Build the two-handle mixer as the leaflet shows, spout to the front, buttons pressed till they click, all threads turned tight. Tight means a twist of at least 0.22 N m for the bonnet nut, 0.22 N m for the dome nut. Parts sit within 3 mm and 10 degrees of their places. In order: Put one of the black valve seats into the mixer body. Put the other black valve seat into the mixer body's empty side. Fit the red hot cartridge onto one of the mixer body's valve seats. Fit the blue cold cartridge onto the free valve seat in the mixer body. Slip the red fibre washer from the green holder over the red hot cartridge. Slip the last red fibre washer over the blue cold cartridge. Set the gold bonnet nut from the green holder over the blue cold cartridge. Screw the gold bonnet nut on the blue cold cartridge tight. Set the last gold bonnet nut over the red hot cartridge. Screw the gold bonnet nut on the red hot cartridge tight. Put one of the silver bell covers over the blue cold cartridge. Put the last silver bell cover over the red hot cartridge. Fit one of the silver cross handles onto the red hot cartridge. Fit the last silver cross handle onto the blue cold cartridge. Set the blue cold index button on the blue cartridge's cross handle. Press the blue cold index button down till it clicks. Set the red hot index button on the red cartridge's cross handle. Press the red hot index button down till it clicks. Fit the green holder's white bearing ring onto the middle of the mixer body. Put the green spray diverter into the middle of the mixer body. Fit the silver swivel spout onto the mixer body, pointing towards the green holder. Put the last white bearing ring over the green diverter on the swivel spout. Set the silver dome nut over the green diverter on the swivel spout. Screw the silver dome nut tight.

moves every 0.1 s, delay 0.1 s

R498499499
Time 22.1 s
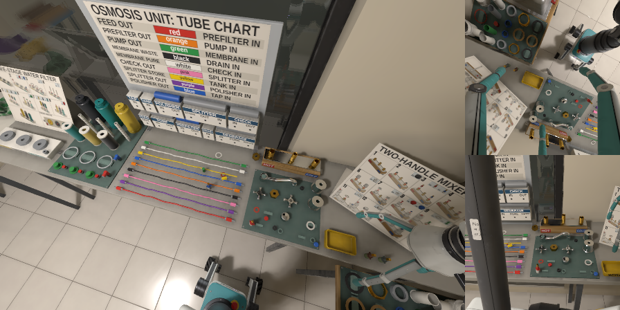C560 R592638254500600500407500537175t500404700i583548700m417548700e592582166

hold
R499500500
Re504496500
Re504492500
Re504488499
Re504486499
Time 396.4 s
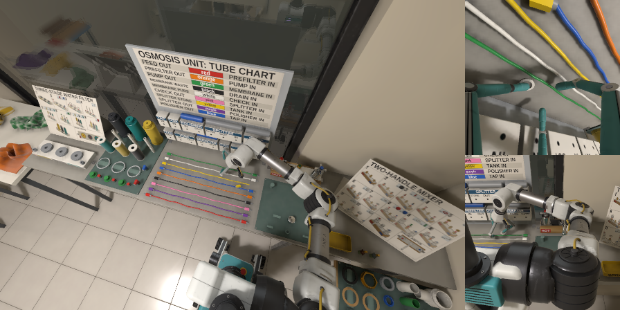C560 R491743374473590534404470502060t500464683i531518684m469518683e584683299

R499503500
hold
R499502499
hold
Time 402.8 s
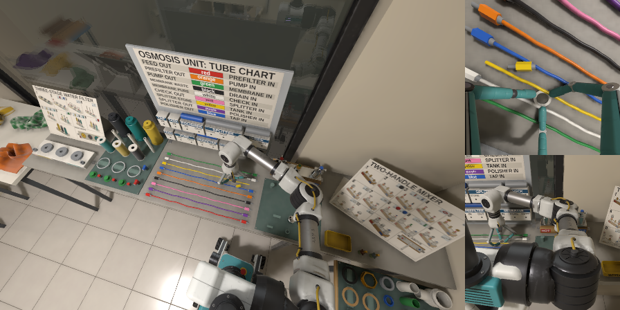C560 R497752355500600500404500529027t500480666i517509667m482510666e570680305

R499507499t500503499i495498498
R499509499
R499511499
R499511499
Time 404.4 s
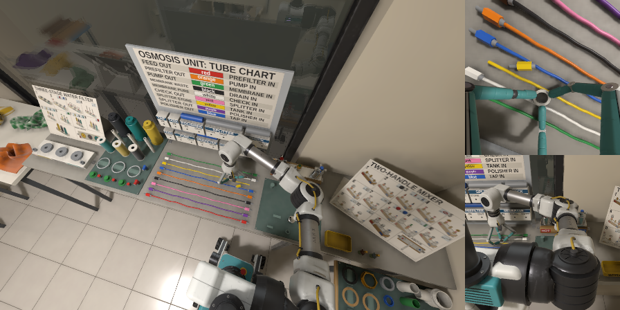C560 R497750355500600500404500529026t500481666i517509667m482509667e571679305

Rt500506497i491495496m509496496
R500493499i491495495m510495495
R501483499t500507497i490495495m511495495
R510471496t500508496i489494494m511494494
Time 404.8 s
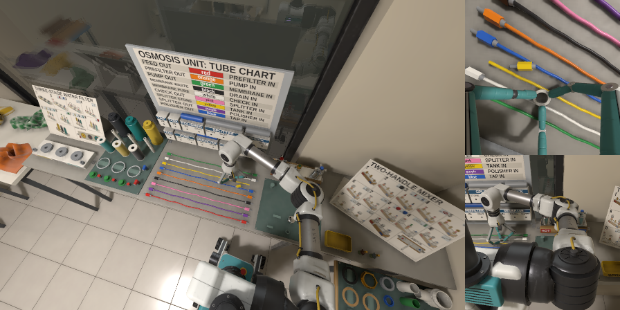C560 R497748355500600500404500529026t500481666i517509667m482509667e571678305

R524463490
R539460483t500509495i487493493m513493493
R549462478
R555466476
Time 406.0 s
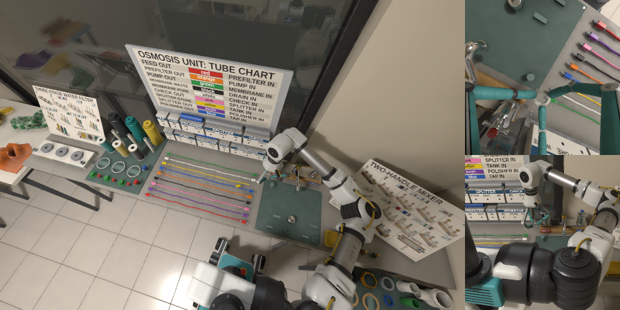C560 R548722345499600500404499529026t500482666i517509667m482509667e611666284

R564488522
R564490525
R563493527
R561498527
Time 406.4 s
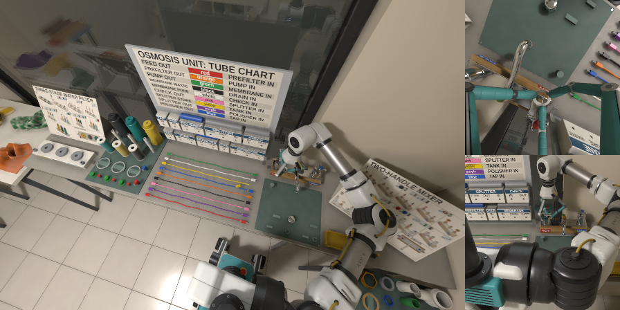C560 R570719353499600500404499529026t500482666i517509667m482509667e616663279

R556504525
R545509520
R529514512
R515514506
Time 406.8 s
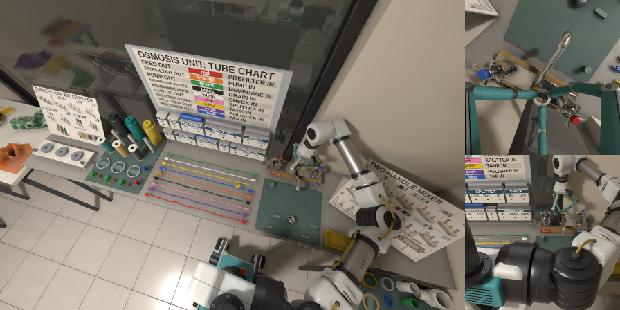C560 R586721360499600499404499529026t500482666i517509667m482509667e617663278

hold
R500504500
hold
hold
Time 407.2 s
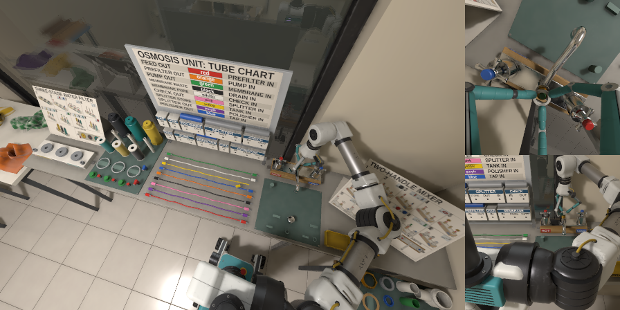C560 R587724360500600500404500529026t500482666i517509667m482509667e617664277

hold
R499501499
R499503500
R499504500m514493492
R498504500
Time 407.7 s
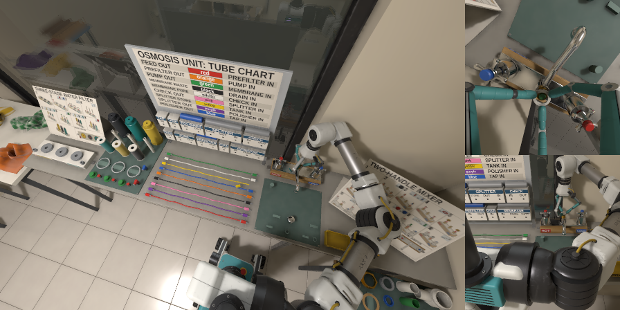C560 R587725360500600500404500529026t500482666i517509667m482510667e617664277

R498503500
hold
hold
hold
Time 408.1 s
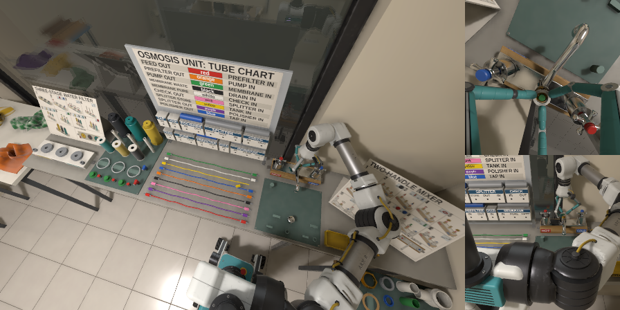C560 R587726361500600500404500529026t500482666i517509667m482510667e617665277

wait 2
R499500499
R499501499
hold
R499502499
R498502499
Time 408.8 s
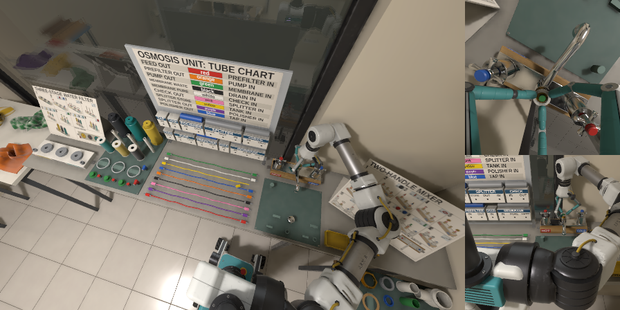C560 R587727360500600500404500529026t500482666i517509667m482510667e617665277

R498503499
R498503499
R499504499
R499499499
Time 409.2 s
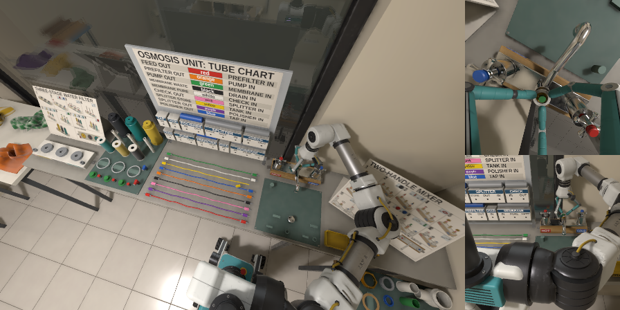C560 R587727361500600500404500529026t500481666i517509667m482509666e617666277

R499498499
hold
hold
hold
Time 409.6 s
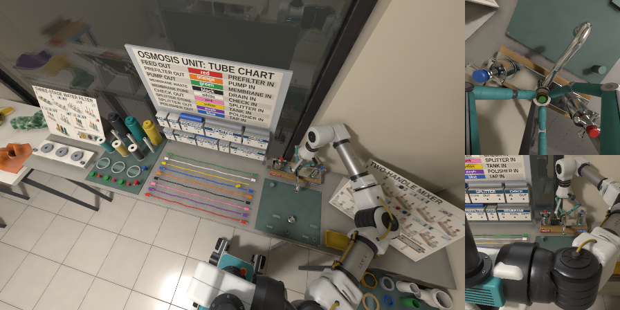C560 R587727360500600500404500529026t500481666i517509667m483509665e617665277

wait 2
R498499500
hold
R498500500
R498501500
R499502500m513493495
R499503500
R499505499
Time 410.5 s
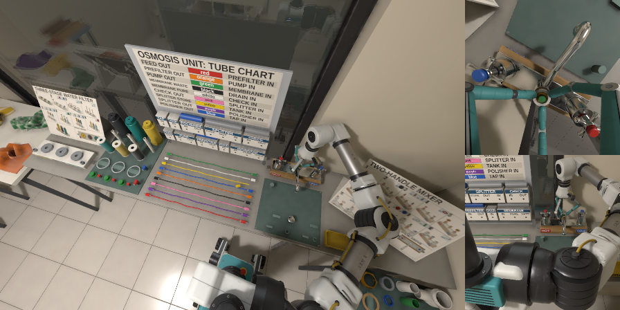C560 R587727361500600500404500529026t500481666i517509667m482509666e617666277

R499505499
R499504499
R499503499
R499504499
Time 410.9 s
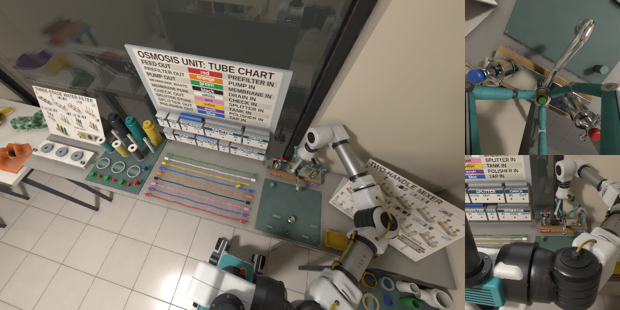C560 R587730361500600500404500529026t500481666i517509667m482509667e617666277

hold
hold
R498500499
hold
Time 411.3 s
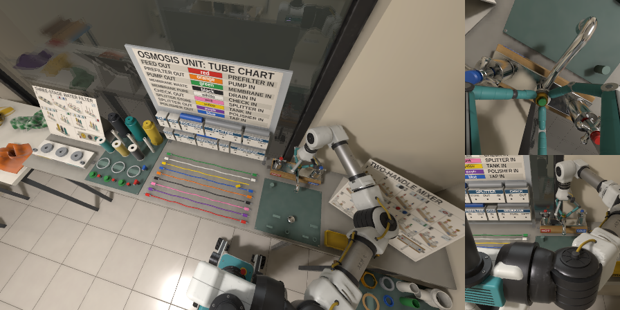C560 R587731361500600500404500529026t500481666i517509667m482509666e617667277

hold
Rt500508496i488494494m512494494
R499499499t500503499i495497498m505497498
Rt500499500i500500501m500500501
Ri501501500m499501500
Rt500498500i502501500m498501500
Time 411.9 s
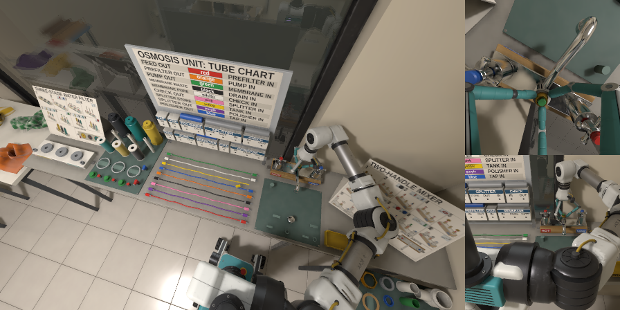C560 R587731361500600500404500529027t500481666i517510667m482510667e617667277

Rt500497500i503502500m497502500
Rt500495500i505503500m496502500
R498498500t500495501i505503500m496503500
hold
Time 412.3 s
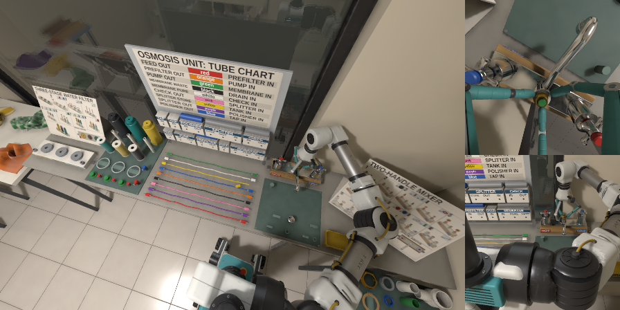C560 R587731361500600500404500529037t500476666i522512667m478512667e617667277

Rt500498501
Rt500499501m500501501
Rt500499501
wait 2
R499489499
R499480498
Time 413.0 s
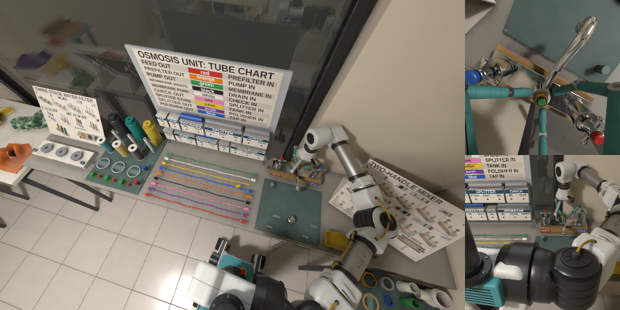C560 R587730361500600500404500529041t500473668i523513667m477514668e617667277

R500475495501496499500
R501477490501492499500
R503480482500486499500
R505483474500481500500
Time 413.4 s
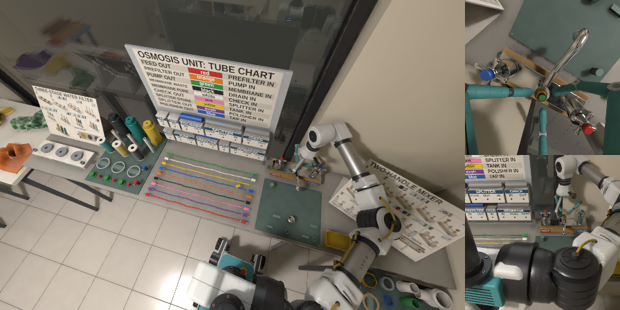C560 R588723358501600501402501522041t500473668i523513667m477514668e619663275

R507485468499478500500
R508487465500477500500
R509489464499477500500
R508490464499478500500
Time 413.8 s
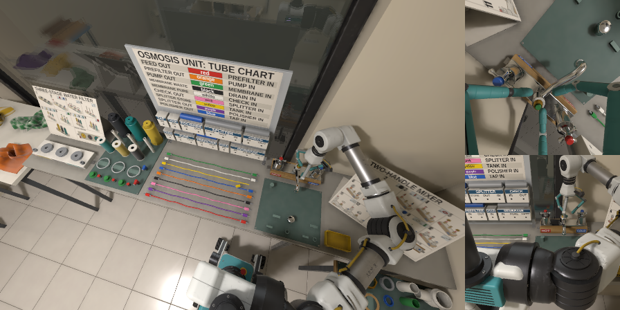C560 R590719348501600501400501497041t500473668i523513667m477514668e625662267

R508492467499479500500
R506493471500480500500
R504495479500484500500
R502496486499488500500
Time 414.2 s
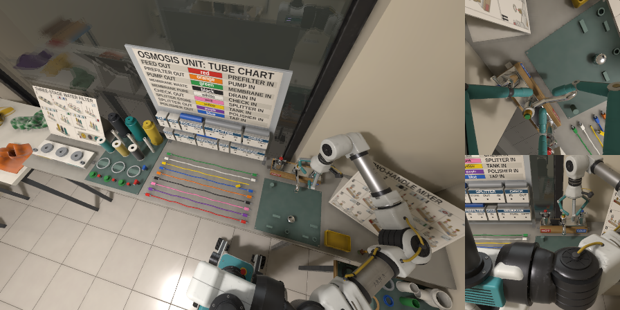C560 R593717338500600501404501473041t500473668i523513667m477514668e630662259

hold
hold
R499499499
hold
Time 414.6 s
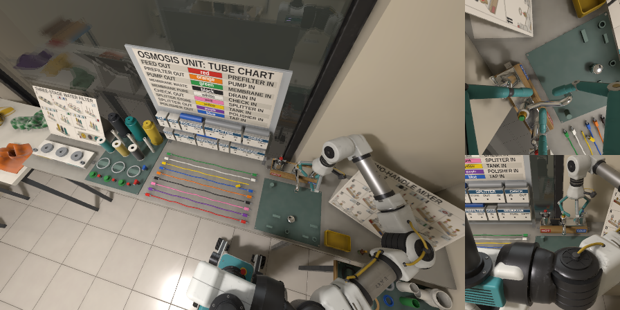C560 R593716337500600500405500469041t500473668i523513667m477514668e630662258

hold
Rt500497504i502501504m497501504
Rt500482518i514508518m485508518
Rt500457529i536521530m464520529
Rt500443525i545526526m456525526
Rt500454513i537522514m463521514
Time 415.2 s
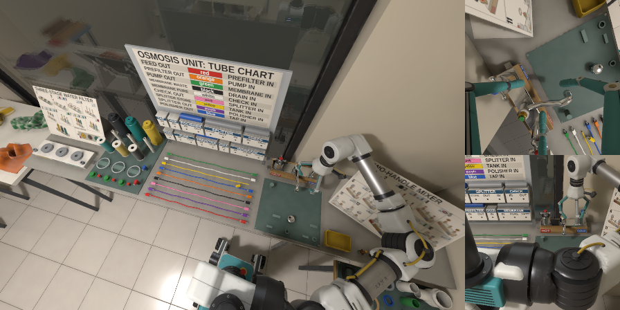C560 R593717337500600500405500469124t500429697i559534697m442534697e630662258

Ri525515503m475515503
Rt500491500i512507500
hold
hold
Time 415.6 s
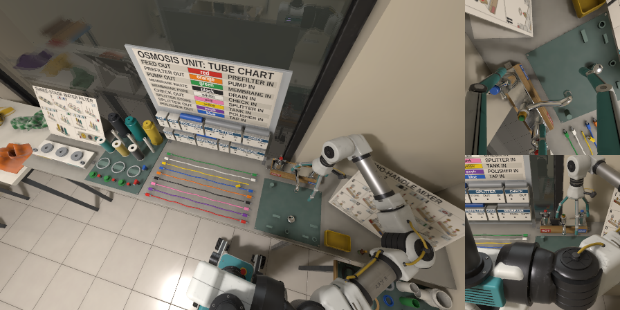C560 R593717337500600500405500469175t500404700i583548700m416549700e630662258

R497500495t500505500i496497500m505497500
R494501491t500511500i491495500m510494500
R491502485t500511499i491495499
R487503479t500511499i491495499m509495499
R484505474t500511500i491495500m509495500
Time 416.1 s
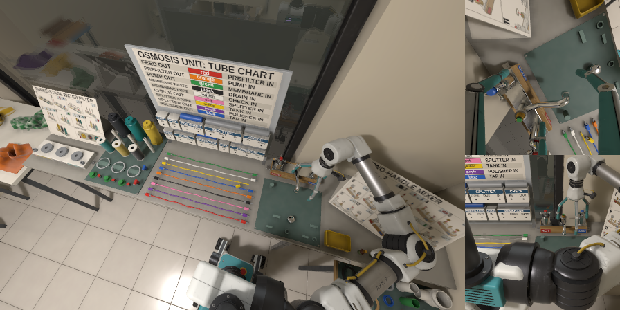C560 R592717334500600500405500470157t500416699i573542700m426543700e631662256

R482506471t500513501i490494500m509494500
R482507469t500513500i490494500m510494500
R482507469t500512500i490494500m509494500
R482508468t500511500i490494500m510495500
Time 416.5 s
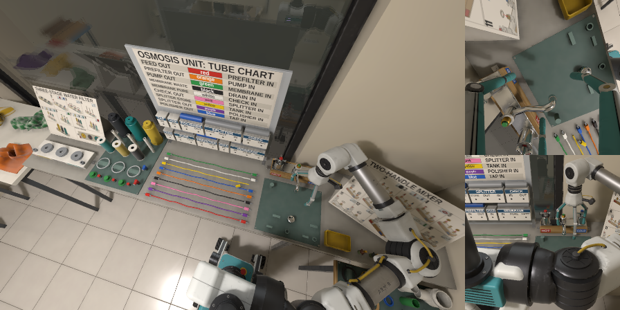C560 R586720324501600500405501470123t500434699i560534700m440534700e633664251

R481508469t500512500i490494500m510494500
R481508469t500512500i490494500m510495500
R481509469t500512500i490494500m510494500
R481509469t500512500i490494500m510494500
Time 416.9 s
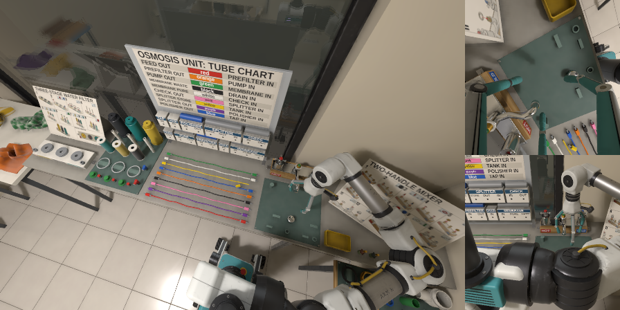C560 R580723314501600500405501469094t500449700i547527700m452528700e635666247

R482510469t500512500i490494500m510494500
R482510469t500512500i490494500m510494500e506502483
R483512470t500512500i489494500m510494500
R484512473t500510500i489494500m511494500
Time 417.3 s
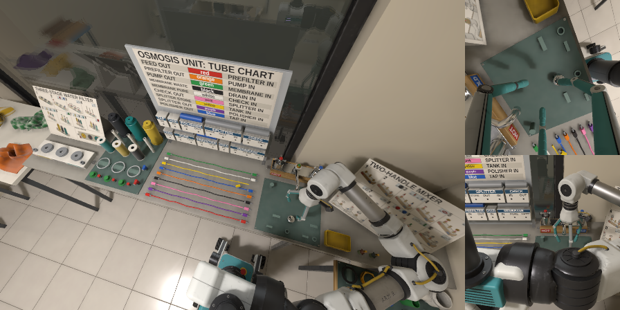C560 R575727304501600500405501469064t500465700i534520700m465520700e636667243

R486512477500499501500t500505500i491495500m510494500
R489512483t500503500i495497500m505497500
R492512488t500502499m502499499
R495511493500500500500t500507498i493496498m507496498
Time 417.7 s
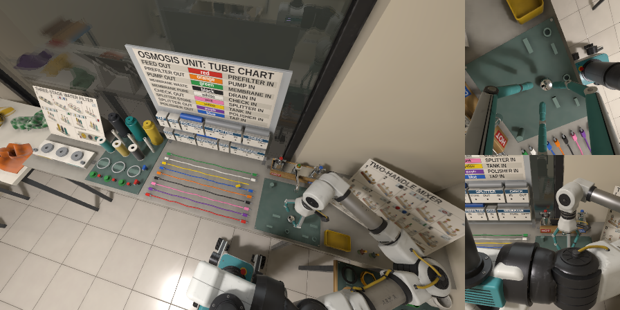C560 R571731299500600501405500469048t500470700i526515700m473515700e637669240

R497509497t500501500i499499500m501499500
Rt500498501
hold
Ri501501500
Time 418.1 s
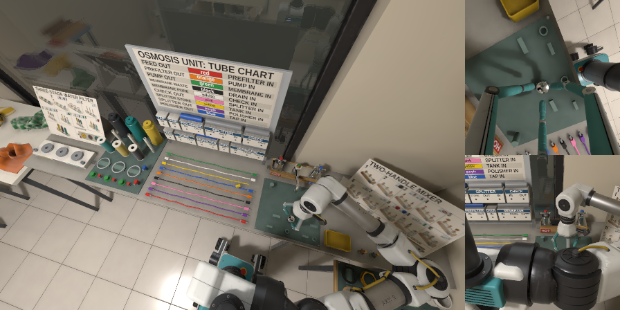C560 R570734297500600501405500469044t500472699i524514699m475514699e637670240

hold
hold
R499505499
R499512498
R499517498
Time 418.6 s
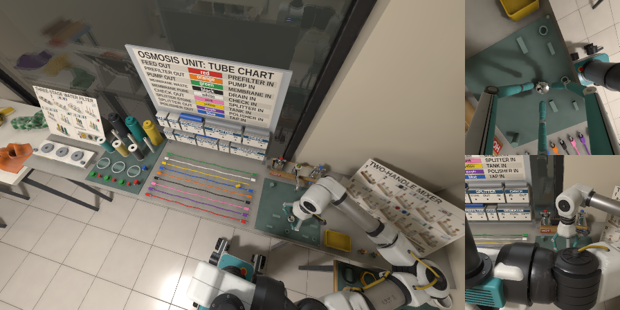C560 R571736297500600500405500469045t500471700i525514699m475514700e637671239

R499518499
R499517499
R499515499
hold
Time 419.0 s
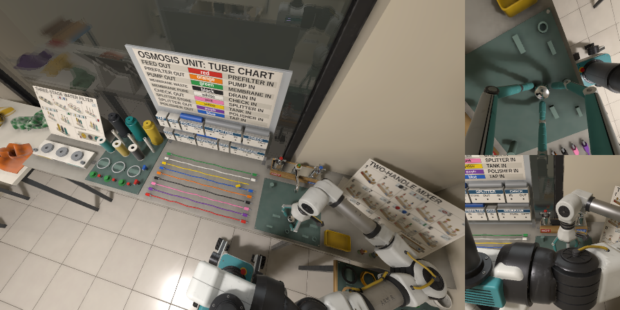C560 R571742297500600500405500469045t500471700i525514699m475514700e637673238

R498504500
hold
hold
hold
